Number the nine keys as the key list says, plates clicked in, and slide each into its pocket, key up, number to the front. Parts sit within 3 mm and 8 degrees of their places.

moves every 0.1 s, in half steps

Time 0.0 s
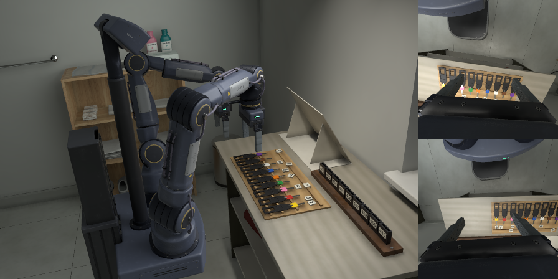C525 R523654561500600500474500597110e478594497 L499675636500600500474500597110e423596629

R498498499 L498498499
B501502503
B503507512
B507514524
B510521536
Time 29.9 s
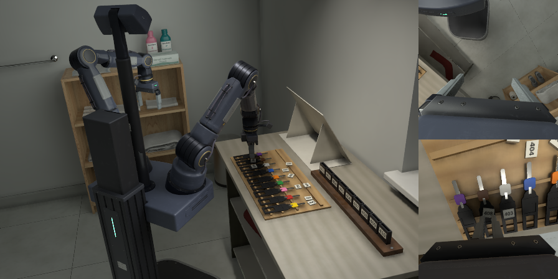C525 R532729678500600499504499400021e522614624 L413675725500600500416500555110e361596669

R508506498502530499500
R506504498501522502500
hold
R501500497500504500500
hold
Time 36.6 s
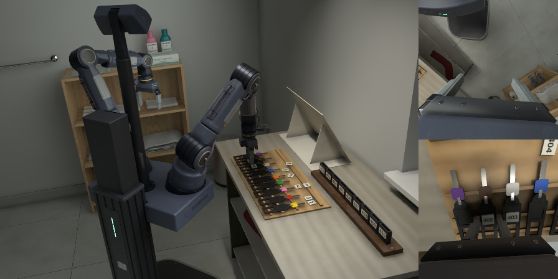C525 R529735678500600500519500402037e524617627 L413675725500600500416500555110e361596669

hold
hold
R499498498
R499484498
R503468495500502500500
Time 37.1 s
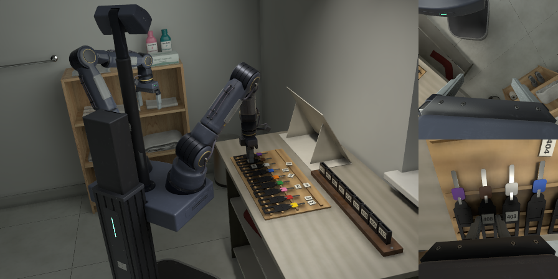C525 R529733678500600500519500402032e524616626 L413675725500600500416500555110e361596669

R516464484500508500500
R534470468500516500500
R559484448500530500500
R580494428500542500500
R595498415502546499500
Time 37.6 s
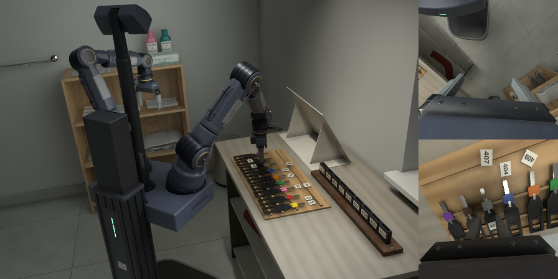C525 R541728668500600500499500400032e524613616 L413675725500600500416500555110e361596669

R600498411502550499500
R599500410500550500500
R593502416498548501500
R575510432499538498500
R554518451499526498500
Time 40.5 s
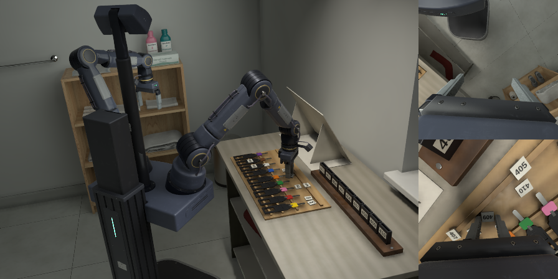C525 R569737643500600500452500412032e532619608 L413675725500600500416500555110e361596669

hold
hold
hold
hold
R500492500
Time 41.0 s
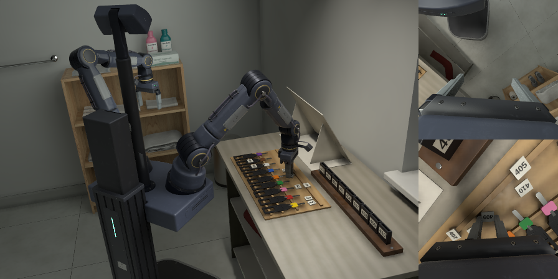C525 R569737643500600500452500412027e532619608 L413675725500600500416500555110e361596669

R500478500
R497464499500502500500
R497452497500504500500
R494458494500512500500
R488476487500526500500
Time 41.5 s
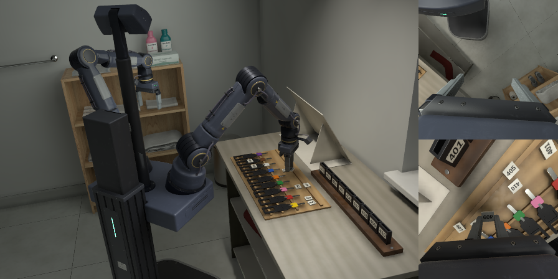C525 R569728642501600500446500416027e528614605 L413675725500600500416500555110e361596669

R482494476500544500500
R477500467500564500500
R471498461500580500500
R465498457500590500500
R464498453500598500500
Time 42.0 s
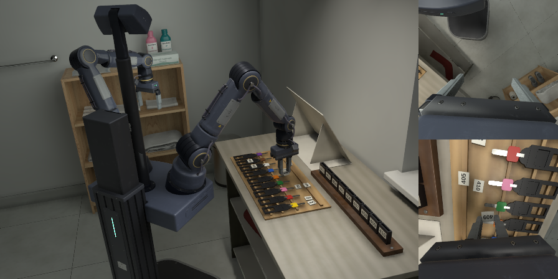C525 R562728633501600500405500468027e522609603 L413675725500600500416500555110e361596669

R465498455500598500500
R465498455500598500500
R464498453500598500500
R464500453500598500500
R464500453500598500500
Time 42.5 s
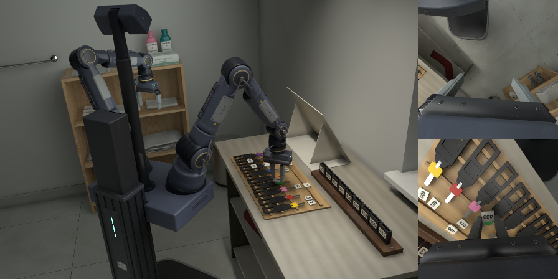C525 R553728622500600500412501547027e515604601 L413675725500600500416500555110e361596669

R465498455500596500500
R465498457500592500500
R471500461500578500500
R478502469500562500500
R485508480500542500500
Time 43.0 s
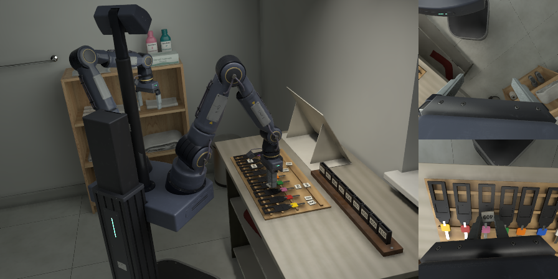C525 R545728611500600500472501596027e509601599 L413675725500600500416500555110e361596670

R490518488500524500500
R494522494500510500500
R499516496500504500500
R499510498
hold
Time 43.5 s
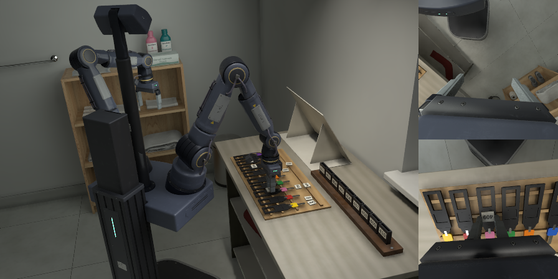C525 R544733610500600499480501598027e513603601 L413675725500600500416500555110e361596670

hold
hold
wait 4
R500502500
R502504499
R502508499
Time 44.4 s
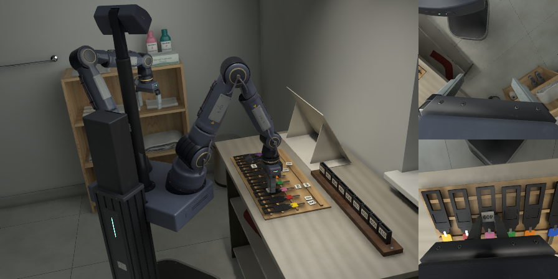C525 R545733610500600499480501598027e513603602 L413675725500600500416500555110e361596670

R499508498502500499500
R497506499
hold
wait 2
R499510498
R499518498
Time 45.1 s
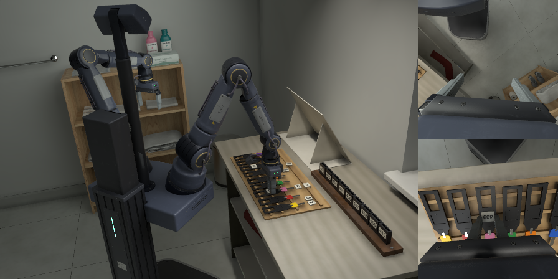C525 R545734610500600500480500598027e515604602 L413675725500600500416500555110e361596670

R499524498
R497530499
hold
R497524499
R497514499
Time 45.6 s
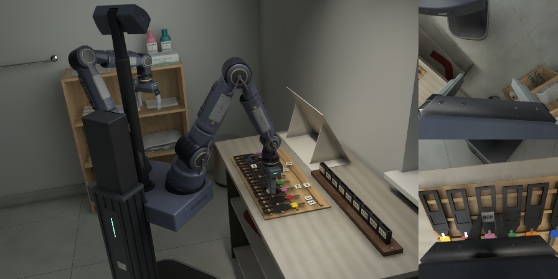C525 R545735610501600500480500598027e515604602 L412675725500600500416500555110e361596670

R497502499
R497500499
hold
hold
hold
R497500499500500500510
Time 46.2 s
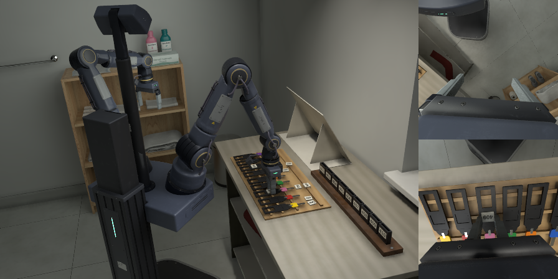C525 R545735610501600500480500598027e515604602 L413675725500600500416500555110e361596669

R497500499500500500504
hold
hold
R500498500
R500486500
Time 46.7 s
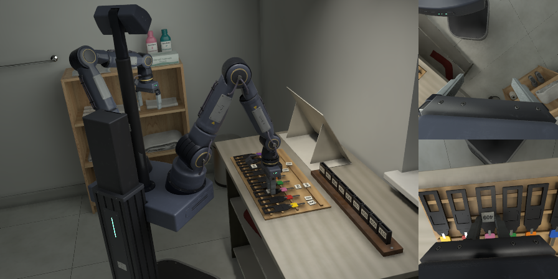C525 R545735610501600500480500598031e514604602 L413675725500600500416500555110e361596670

R501474497
R510468491500498500500
R524468482500496500500
R546478466500494500500
R569490453500490500500
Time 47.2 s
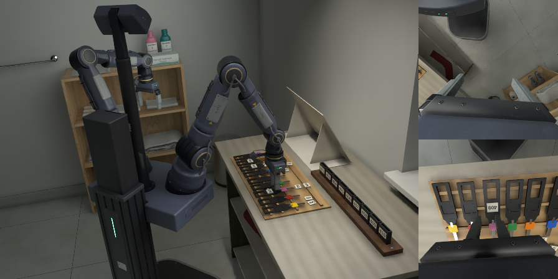C525 R548728608501600500478500598031e511602598 L413675725500600500416500555110e361596670

R584500442500488500500e541524504
R593500437500486500500
R591500435500486500500
R580504443500488500500
R562512457500492500500
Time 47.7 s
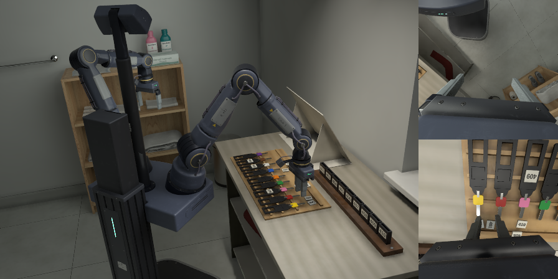C525 R573728591500600500466500594031e523610597 L413675725500600500416500555110e361596669

R540518473499494498500
R520518483
R505512494
hold
R498500501
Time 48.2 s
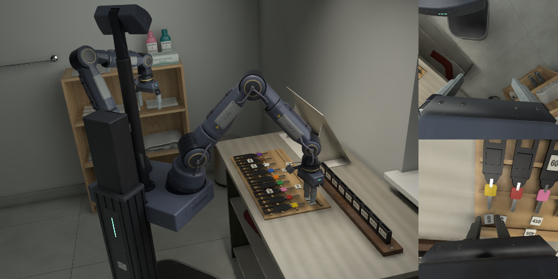C525 R579732587500600500464500593031e528614596 L413675725500600500416500555110e361596670

hold
R497500499
hold
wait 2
R505502494
R512506490
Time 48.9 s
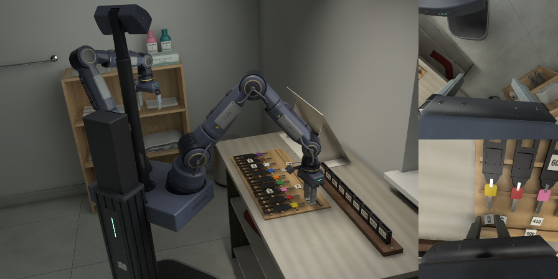C525 R579732587500600500464500593031e528615596 L413675725500600500416500555110e361596670

R515510487
R515512487
R508514491
R501512497
R497508499
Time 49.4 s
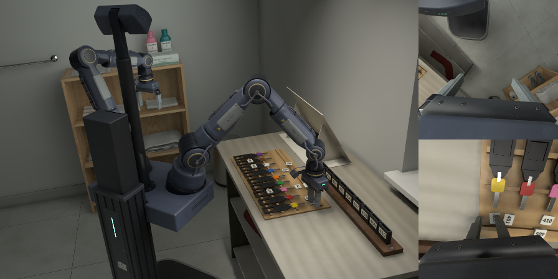C525 R582736585500600500464500593031e532618596 L413675725500600500416500555110e361596670

R497506499
R498504494
R501504489
R502504480
R503504476
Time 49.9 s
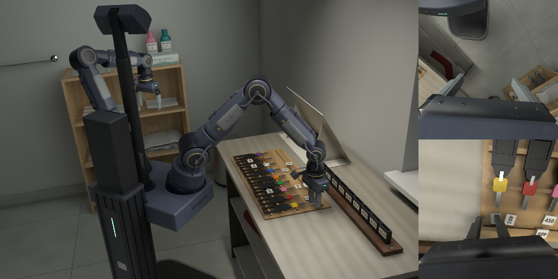C525 R583736583500600501464499593031e533619595 L413675725500600500416500555110e361596670

R502504480
R501502483
R499494490
R497484497
R494480513
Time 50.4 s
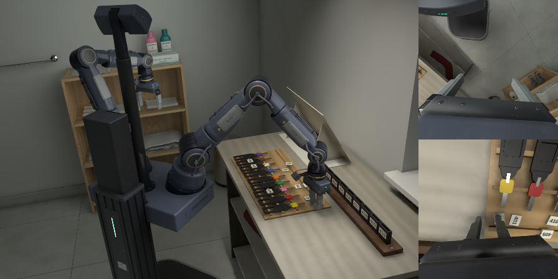C525 R583735581500600500464500593031e532618594 L413675725500600500416500555110e361596670

R491482524
R491484524500500500500
R492488519
R493494511
hold
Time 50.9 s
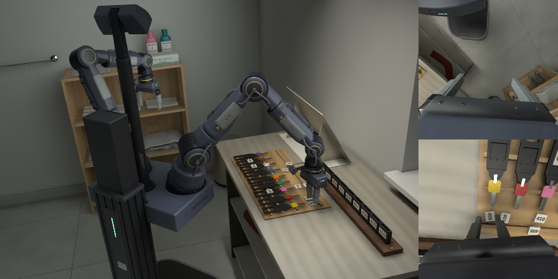C525 R581732586500600500464500593031e529616596 L413675725500600500416500555110e361596670

hold
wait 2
R496498499
R491498499
R489502499
R491508499
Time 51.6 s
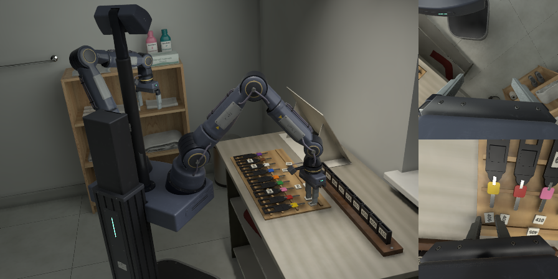C525 R580732586500600500464500593031e529615596 L413675725500600500416500555110e361596670

R494516500
R496520499
R497518499
R500512500
hold
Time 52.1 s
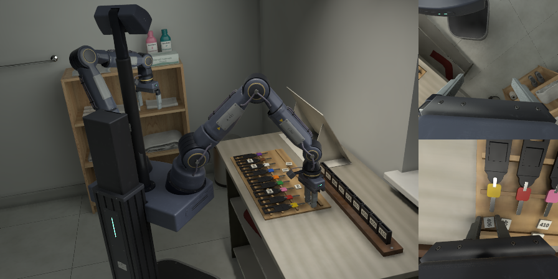C525 R580737586500600500464500593031e531617596 L413675725500600500416500555110e361596670

hold
R497498499
hold
R497498499500500500469
hold
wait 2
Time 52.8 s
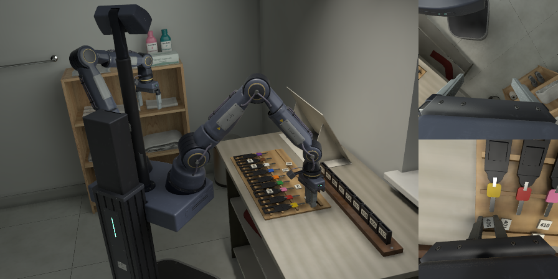C525 R580737586500600500464500593023e531618596 L413675725500600500416500555110e361596670

R497496499
R497484499
R498470501
R496456501500502500500
R493454498500508500500
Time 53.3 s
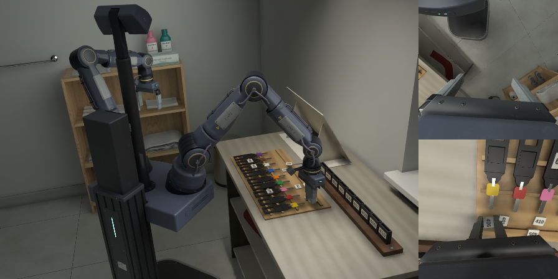C525 R580732586500600500464500593023e528614596 L413675725500600500416500555110e361596670

R484468497500520500500
R475486495500536500500
R463498495500556500500
R452498494500574500500
R443498493500586500500
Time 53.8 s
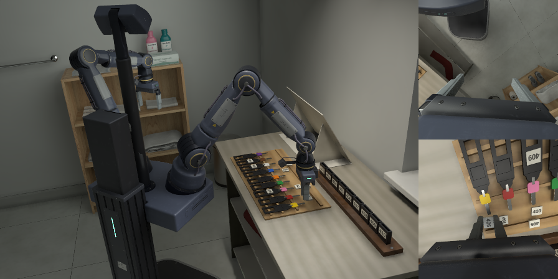C525 R572728585500600500504500600023e523610597 L413675725500600500416500555110e361596670

R437498493500596500500
R435500493501598502500
R437498493501598502500
R441498492500592500500
R443498493500588500500
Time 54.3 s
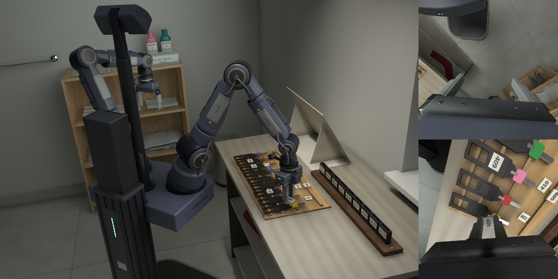C525 R558728584500600500574500567023e515604599 L413675725500600500416500555110e361596670

R452502494500572500500
R465504496500554500500
R479512498500534500500
R489520497500518500500
R493520498
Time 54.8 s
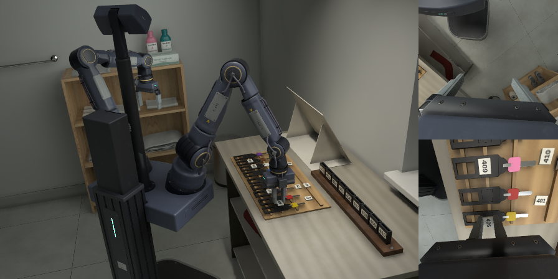C525 R548730583500600500598500521023e514604600 L413675725500600500416500555110e361596670

R497514499
hold
hold
hold
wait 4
R500502500
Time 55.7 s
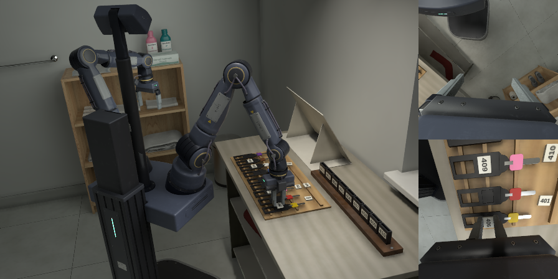C525 R548732583500600500598500520023e516605601 L413675725500600500416500555110e361596670

R500506500
R500510500
R499510498
R499506498
hold
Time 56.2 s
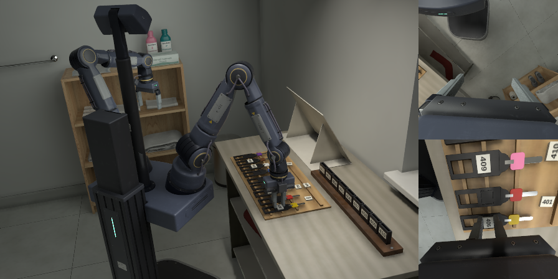C525 R548734583500600500598500520023e518606601 L413675725500600500416500555110e361596670

hold
R498500501500502500500
R498502501
R497510499
R497518499
R497526499
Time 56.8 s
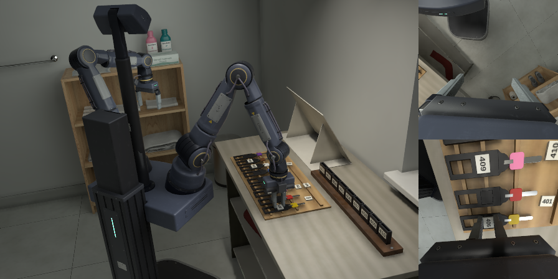C525 R548735583500600500598500519023e518606601 L412675725500600500416500555110e361596670

R497532499
hold
R500526500
R500514500
R498502501
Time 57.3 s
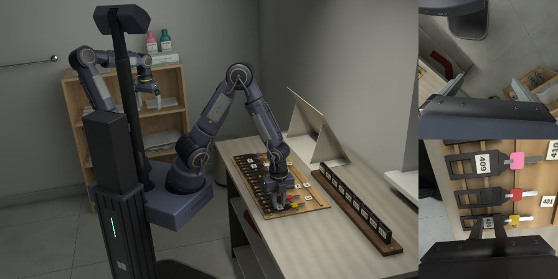C525 R548735583500600500598500519023e519607601 L412675725500600500416500555110e361596670

R497500499
hold
hold
hold
R499500498500500500510
R499500498500500500508
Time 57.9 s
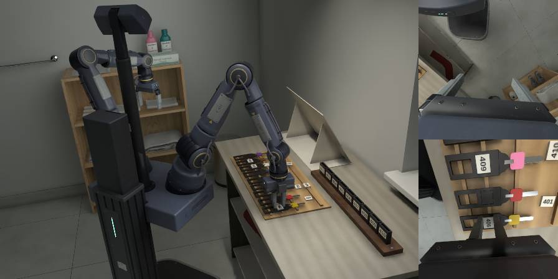C525 R548735583500600500598500519023e518606601 L413675725500600500416500555110e361596669

hold
hold
R498498501
R498486501
R500470500500498500500
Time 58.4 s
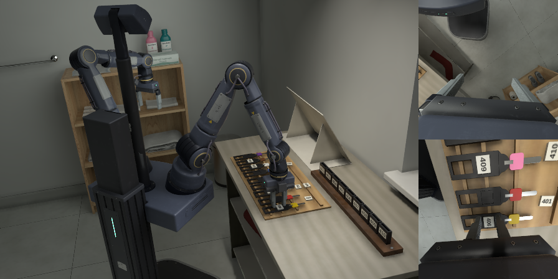C525 R548733583500600500598500520031e517606601 L413675725500600500416500555110e361596670

R507464502500488500500
R517468507500476500500
R530482514500458500500
R543494518500440500500
R558500524500420500500
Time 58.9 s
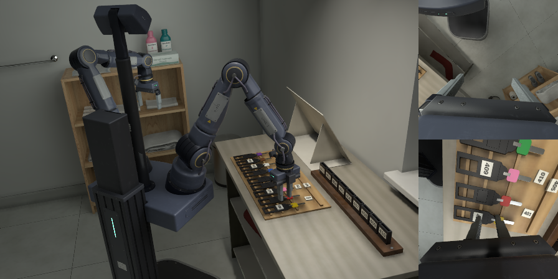C525 R556728586500600500584500554031e514604601 L413675725500600500416500555110e361596670

R568500529500408500500
R573498531500402500500
R573498531502400499500
R564500528502412499500
R555502522499424498500
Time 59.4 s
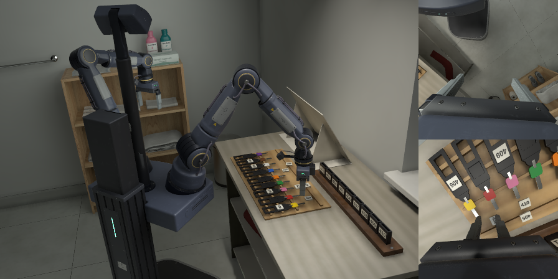C525 R573728593499600500521500598031e523610601 L413675725500600500416500555110e361596670

R541510516499442498500
R526516510500460500500
R513518506502480499500
R503516501
hold
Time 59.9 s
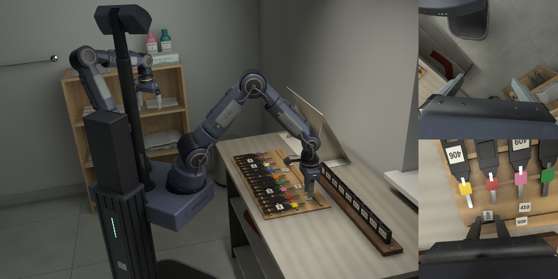C525 R580732596500600500489500599031e528614601 L413675725500600500416500555110e361596669

hold
hold
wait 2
R499504498
R499508498498498501500
R497516499
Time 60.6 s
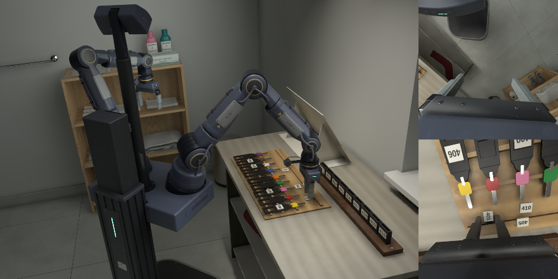C525 R580733596500600500489500599031e529615602 L413675725500600500416500555110e361596670

R497520499
R497518499
R499512498
hold
R498500501
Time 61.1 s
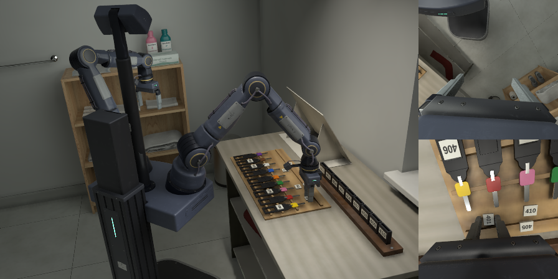C525 R580737596500600499489500599031e531618602 L413675725500600500416500555110e361596669

hold
hold
R497498499500500500469
hold
hold
hold
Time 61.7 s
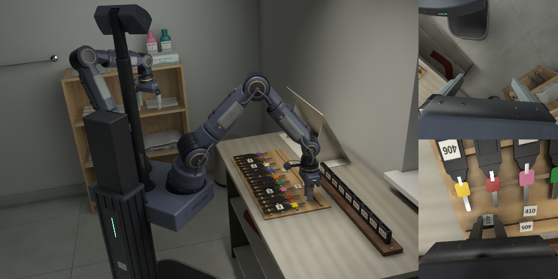C525 R580737596499600499489500599023e531617602 L413675725500600500416500555110e361596669

R500496500
R500484500
R497468499
R494456500501504497500
R490454503499508498500
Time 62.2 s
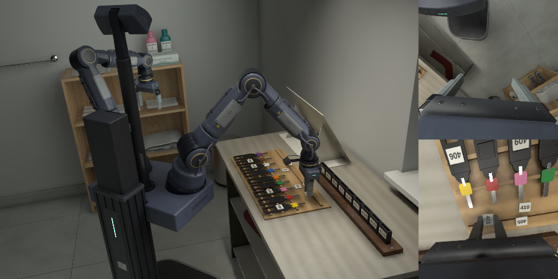C525 R579730596501600500491500600023e528614601 L413675725500600500416500555110e361596669

R477468514500522500500
R462488527501540502500e476482522
R443498539500562500500
R426500551500580500500
R413498557500592500500
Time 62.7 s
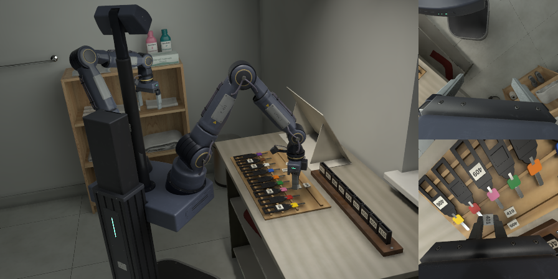C525 R566728606500600499541500591023e519608607 L413675725500600500416500555110e361597670

R406498561500600500500
R407498563500600500500
R416498558502592499500
R429500548502576499500
R444504537500560500500
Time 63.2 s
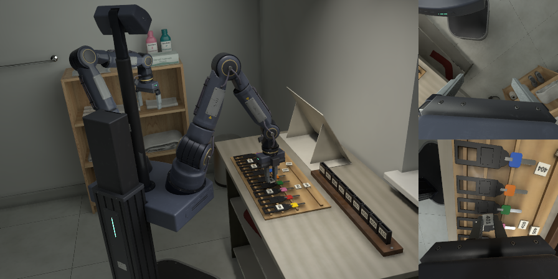C525 R545728621500600500594500534023e506602617 L413675725500600500416500555110e361597669

R465512522501538502500
R483520512501522502500
R492520502
R497516499
hold
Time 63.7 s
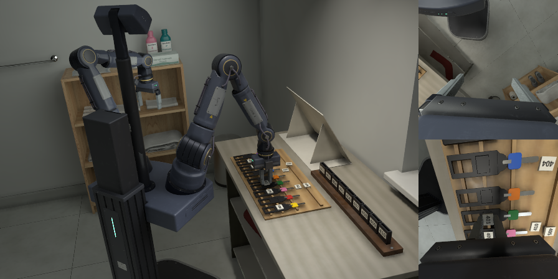C525 R541733623499600500598501520023e507603623 L413675725500600500416500555110e361597669

R500502500501500497500
R498498501
R497498499500500500500
hold
hold
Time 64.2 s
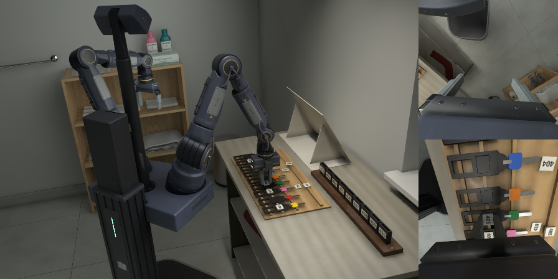C525 R541733623500600500598500520023e507603623 L413675725500600500416500555110e361597669

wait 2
R502502499
R502506499
R500508500
R499508498
R499506498
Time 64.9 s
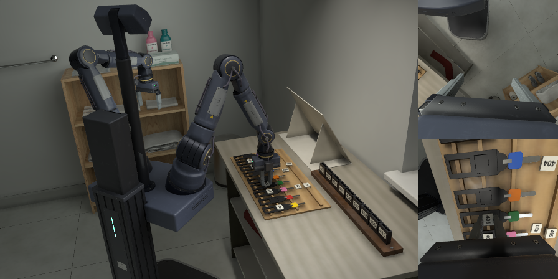C525 R541734623500600500598500520023e508605623 L413675725500600500416500555110e361597669

hold
hold
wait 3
R497510499
R497518499
R497526499
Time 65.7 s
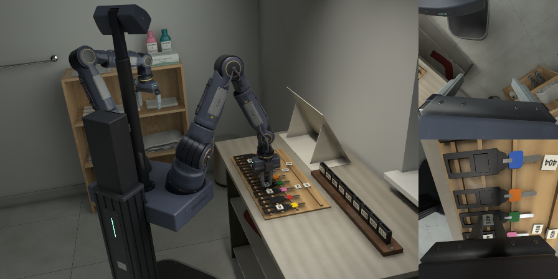C525 R541735623500600500598500520023e509605624 L412675725500600500416500555110e361596670

R499530498
hold
R499526498
R499514498
R499504498
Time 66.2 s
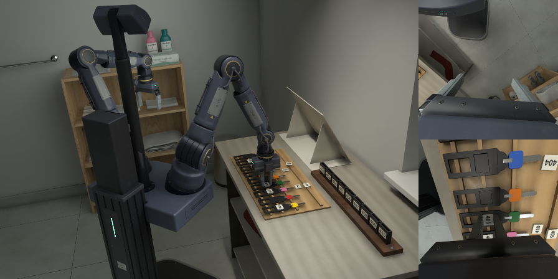C525 R541735623500600500598500520023e509605624 L413675725500600500416500555110e361597670

R499500498
hold
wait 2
R497500499500500500512
hold
hold
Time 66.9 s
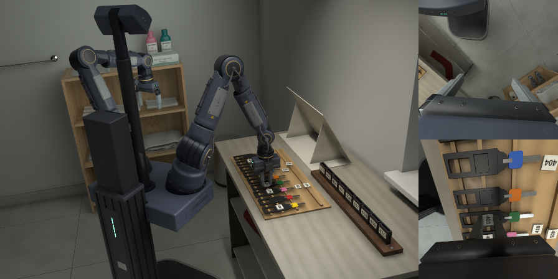C525 R541735624500600500598500520023e509605623 L413675725500600500416500555110e361597669

hold
hold
hold
R499498498
R499484498
R501470497500498500500
